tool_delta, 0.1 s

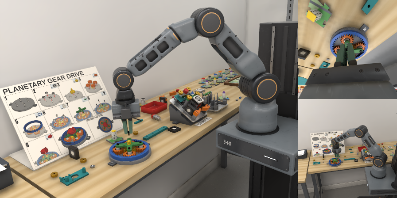R -102 401 952, 1 100 1, 100 -1 6, 6. Base. Camera 482, -2 29 96, 100 7 0

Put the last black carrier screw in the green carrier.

R499500507501500498494
